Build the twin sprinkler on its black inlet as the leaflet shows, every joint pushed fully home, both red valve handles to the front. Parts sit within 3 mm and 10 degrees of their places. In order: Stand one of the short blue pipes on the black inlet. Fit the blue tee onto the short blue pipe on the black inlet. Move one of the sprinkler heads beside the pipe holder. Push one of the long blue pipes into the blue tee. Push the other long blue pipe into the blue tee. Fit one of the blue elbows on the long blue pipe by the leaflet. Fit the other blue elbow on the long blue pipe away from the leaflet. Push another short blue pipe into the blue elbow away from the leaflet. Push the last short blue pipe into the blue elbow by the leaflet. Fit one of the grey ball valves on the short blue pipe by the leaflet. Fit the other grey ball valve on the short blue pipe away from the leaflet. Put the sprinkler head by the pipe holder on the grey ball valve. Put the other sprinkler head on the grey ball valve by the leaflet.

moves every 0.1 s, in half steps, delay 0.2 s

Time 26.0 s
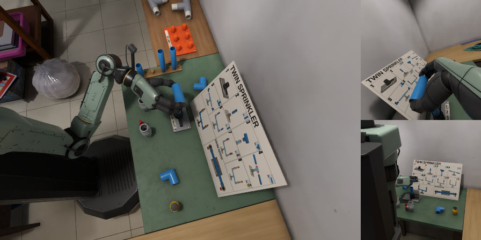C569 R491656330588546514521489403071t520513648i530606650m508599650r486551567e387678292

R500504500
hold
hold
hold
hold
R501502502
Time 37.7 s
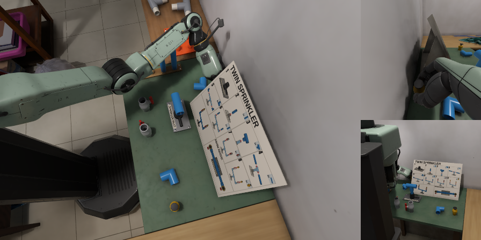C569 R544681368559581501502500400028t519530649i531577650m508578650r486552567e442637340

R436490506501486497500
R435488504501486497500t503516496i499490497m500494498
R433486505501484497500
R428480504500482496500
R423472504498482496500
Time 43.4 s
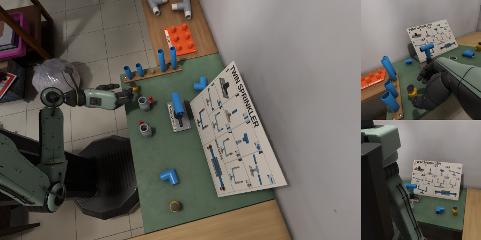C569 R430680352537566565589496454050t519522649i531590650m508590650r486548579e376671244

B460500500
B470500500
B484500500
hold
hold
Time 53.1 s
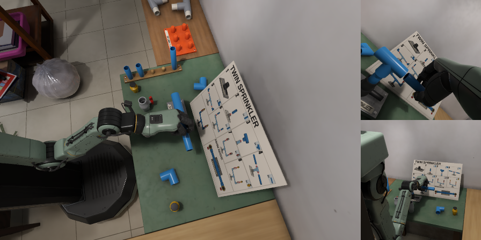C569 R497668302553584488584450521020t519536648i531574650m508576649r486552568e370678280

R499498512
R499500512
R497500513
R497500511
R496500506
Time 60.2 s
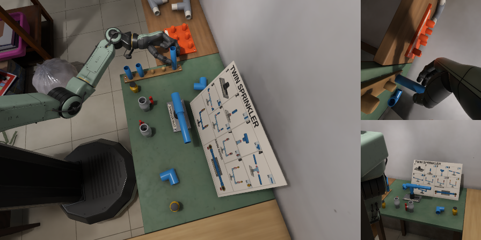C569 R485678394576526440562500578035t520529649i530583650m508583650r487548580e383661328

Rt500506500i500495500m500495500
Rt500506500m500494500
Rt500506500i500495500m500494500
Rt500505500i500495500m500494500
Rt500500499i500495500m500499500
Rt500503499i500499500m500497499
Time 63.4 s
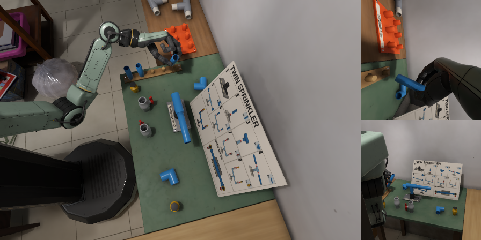C569 R486665379557570457574479564020t520537649i531577650m508576650r486551567e386664319

R503496471532508515500
R502498470533508517500
R501500470533508517500
R501500472532508515500
R500500473534508514500
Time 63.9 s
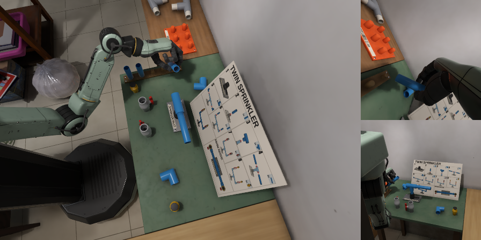C569 R486666372543588479582472551020t520537649i531577650m508576650r486551567e388667312

R499502471535506516500
R498504470533506517500
R497504468532506515500
R495504469532506515500
R495504469532506515500
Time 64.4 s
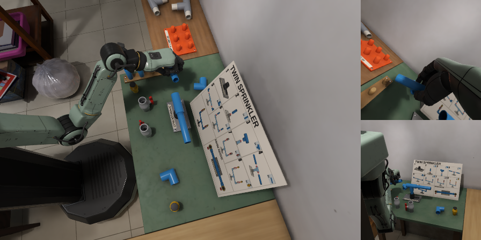C569 R485667365529595507589470535020t520537649i531577650m508576650r486551567e388670303

R496504466530506514500
R498504465523506510500
R500502466515504508500
R501502479
R502500495
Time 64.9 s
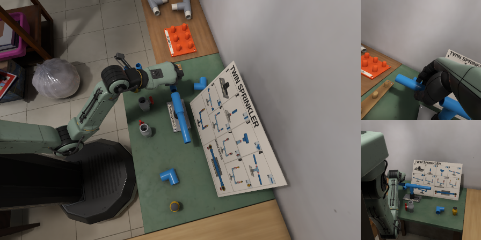C569 R484667357519593532594473523020t520537649i531577650m508576650r486551567e385673294

hold
hold
hold
R502500499
R504502498500498500500
R505502497
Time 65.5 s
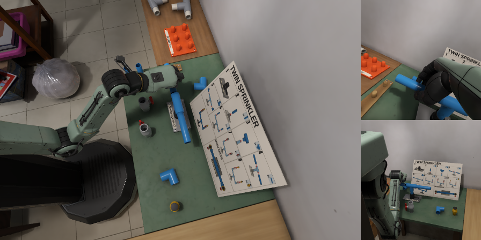C569 R484668355518593533594474522020t520537649i531577650m508576650r486551567e385673292

R505502497
R504500494
R503500489
R503500487
R503500487
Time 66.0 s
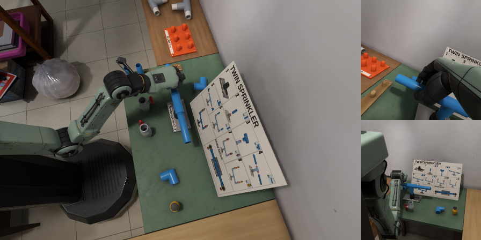C569 R485668354518593533594474523020t520537649i531577650m508576650r486551567e385673292

hold
hold
hold
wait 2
R501500493t501523492i498488496m500488495
R504500487t501524492i498487496
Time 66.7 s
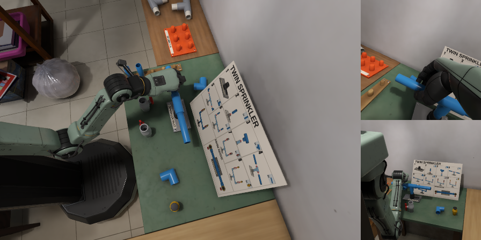C569 R485668352518593533594474523020t520537649i531577650m508576650r486551567e385673291

R505500484
R502500483
R504500482
R504500482
R503500485
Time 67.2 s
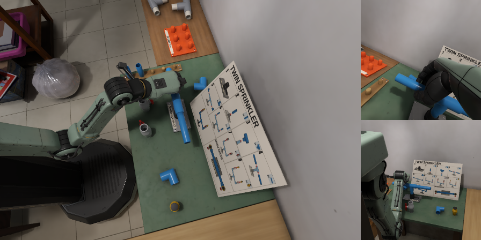C569 R486668349517593533594474523020t521538649i531577650m509575650r486551567e385674290

hold
hold
R502500490
hold
R503500492
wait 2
R500500496t499512496i499493498m499494497
R500500500t500499500i500499500m500499500
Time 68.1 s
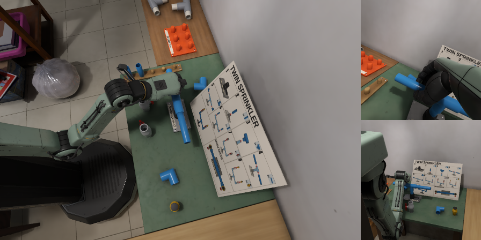C569 R486668348517593533594474523020t522537649i531576650m509575650r486551567e385674289

Ri500501500m500501500
hold
Rt500500499i500501500m500501500
Rt500499500i500501500m500501500
Rt500495500i500505500m500505500r500500501
R499496498t499491500i500509500m500509500r500498506
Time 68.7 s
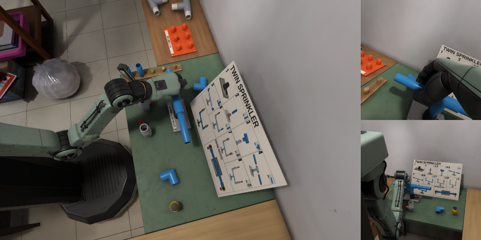C569 R487668348518593533594474523024t522535649i531578650m509577650r486551567e385674290

R494478492t498489500i499511500m499511500r501497508
R491458482t498489500i499511500m499511500r501497508
R484454465496500500500t499490500i499511500m499510499r501499506
R476460449491500500500t499489500i500511500m500511500r500500504
R469476431488500502500t500489500i500511500m500511500r500500503
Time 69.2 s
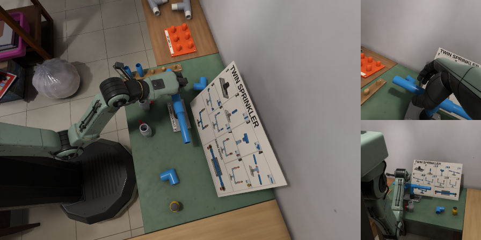C569 R485662345518593533594474523050t520522649i531592650m508590650r487548576e387673290

R466492416481498503500t500490500i500509500m500510500
R466504407479498502500i500505500r500500501
R471510405477500503500i500501500
R476518402478500505500
R481522402476498506500
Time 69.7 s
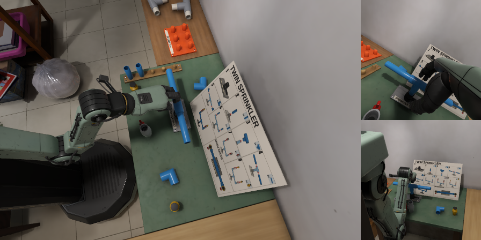C569 R476658323517597518594478527078t520508649i531605650m508605650r487548579e385674285

R486528404475498504500
R493534404477498503500
R502540407478498505500
R507544409478498505500
R516548413478496505500
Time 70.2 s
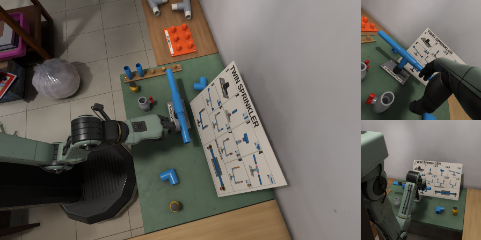C569 R472666295514599498594487532078t520508649i531605650m508605650r487548579e380676279

R522550421479496504500
R524548434481498503500
R525544444484498504500
R521538458488498504500
R517532471494498501500
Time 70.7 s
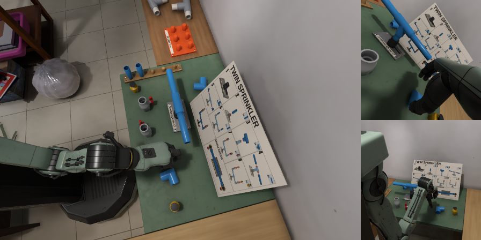C569 R477679273510598481593497537078t520508649i531605650m508605650r487548579e378676275

R508518485
R503504496497500499500
hold
hold
hold
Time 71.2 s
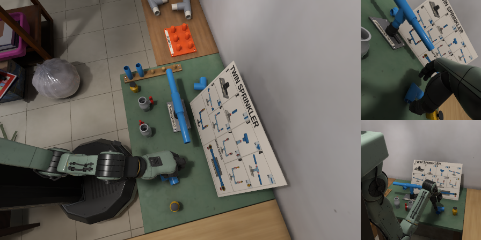C569 R480684267509597476592500538078t520508649i531605650m508605650r487548580e378676274

R502512499t500502500i500499500m500498500
R503524496t500501500i500501500m500499500
R504530494t500507500i500497500m500497500r500500499
R505530493499500498500t500501500i500499500m500499500r500500501
R505528493i501500500
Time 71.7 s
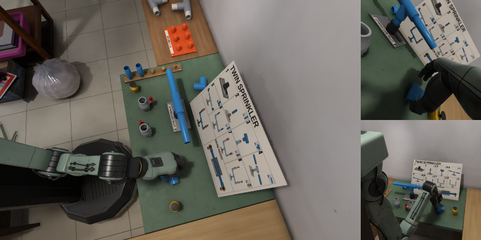C569 R481688266509597476592501538077t520509649i531605650m508604650r487548579e377677274

R504526494t500509500i500495500m500494500r500500499
R502522495t500501500i500499500m500499500r500501500
R500518496t500503500i500498500m500498500
Rt500496500m500501500r500500501
R500502500
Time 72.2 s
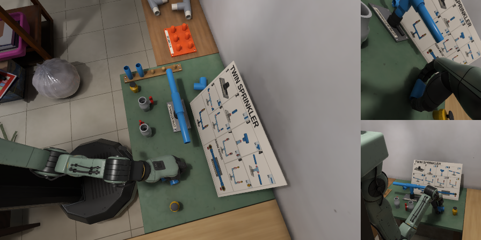C569 R482695265510596476593500538066t520515649i531601650m508600650r487549579e374677274

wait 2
Rt500502500i500498500m500498500
Rt500505500i500495500m500495500
Rm500495500
Rt500504500i500495500m500495500
Rt500504500i500495500m500495500
Ri500495500m500495500
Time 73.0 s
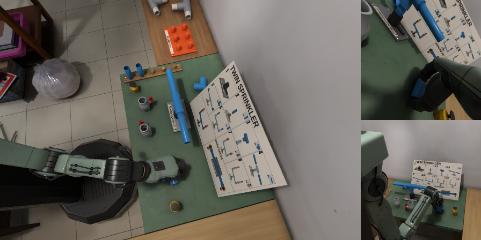C569 R482696265510596476593500538062t520516649i531597650m508596650r487548580e374677274

Rt500504500i500495500m500495500
Rt500504500i500495500m500495500
Rt500504500i500495500m500495500
Rt499499500i500494500m500500499
Ri500494500
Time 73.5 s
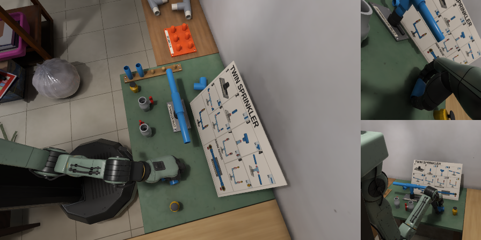C569 R482695265510596476593500538051t520521649i531591650m508590650r487548580e374677274

Rt500504499i500498499m500497499r500500499
Rt501512498i499497499m500494499r500500497
Rt502518498i499495499m500492499r500500496
R500500500t501516498i499493499
R500490500i499492499m500491498r500500496
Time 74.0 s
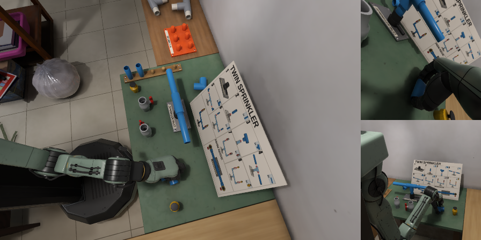C569 R482696264510596476593500538048t520521648i531588650m508588649r487549579e374677274

R502480499
R502470499r500500497
R500466500r500501497
R500464500
R500466500r500501497
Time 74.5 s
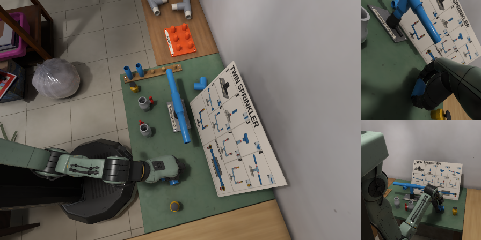C569 R482692264510596476592500538046t520524648i530588650m508588650r487549574e375677274

R500480500
Rr500501497
hold
hold
Rr500501499
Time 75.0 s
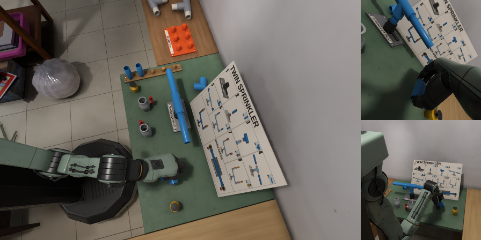C569 R482685264510596476592500538046t520524648i530588650m508588650r487550569e379676273

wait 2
R504496500510510502500
R507494501521520501500
R509492500525524501500
R509492500526526502500
R511492499526526502500
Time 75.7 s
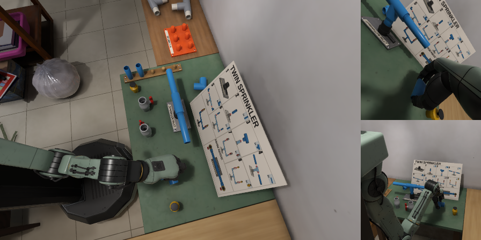C569 R482684265508598482595498531046t520524648i530588650m508588650r487551568e380676272

R510492497526526502500
R509492500526526502500
R509492500525526501500
R508492498526526502500
R508492498526526502500
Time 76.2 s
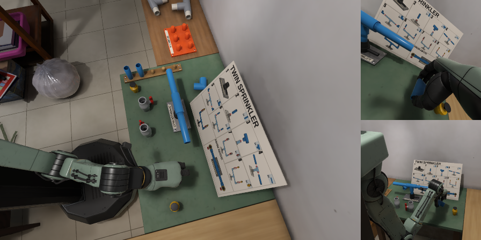C569 R485682266504600506600495505046t520524648i530588650m508588650r487551568e383675271

R509494500526526502500
R507494501527526504500
R506494499527526504500
R507494501524526503500
R509494500525526505500
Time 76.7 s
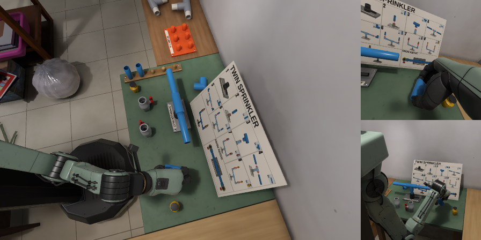C569 R487680266506595531598500479046t520524648i530588650m508588650r487551568e384675269

R508494498527526504500
R506494499527526504500
R505494502525526505500
R507494501525526505500
R507494501525526505500
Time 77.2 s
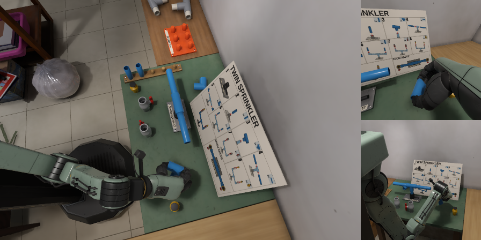C569 R490678267513585552589513456046t520524648i530588650m508588650r487551568e384675268

R507496501525524505500
R505496502528524506500
R505494502528526506500
R505494502526526507500
R506496504526526507500t501513498i500492499m499490497
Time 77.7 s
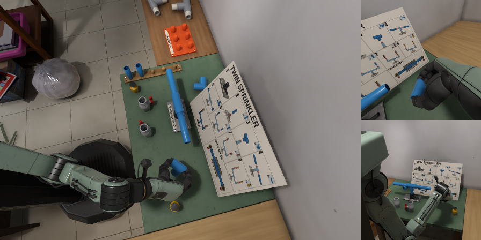C569 R492676268524570567575531441046t520524648i530588650m508588650r487551568e383675268

R506496504523524506500
R503498501513514504500
R500498500
hold
hold
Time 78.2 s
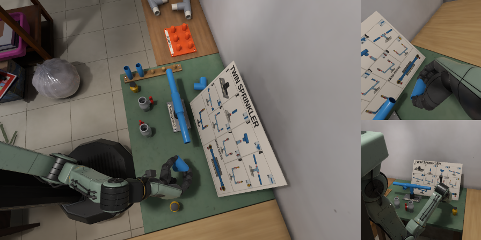C569 R494674269536557574559548435046t520523648i531588650m508588650r487551568e383675268

R503498501513510503500
R506496504523522506500
R505496504526524507500
R505496504527524509500
R506494504527526509500
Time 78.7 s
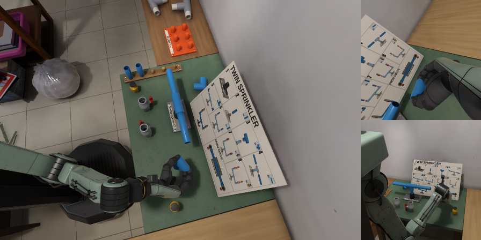C569 R495673270542549576551557435046t520523648i531588650m508588650r487551568e382675268

R506494504527526509500
R505496504525524510500
R505494506525524510500
R507494505527524509500
R507494505527524509500
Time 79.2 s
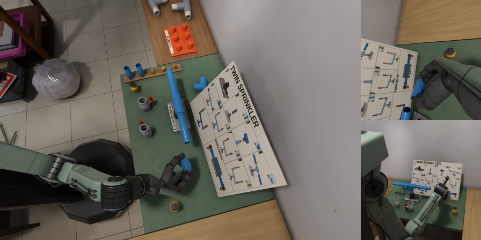C569 R497671271557534575530576443046t520523648i531588650m508588650r487551568e382675269

R505494506525524510500
R505494506525524510500
R505494506525524510500
R505494506525524510500
R507494505526524511500
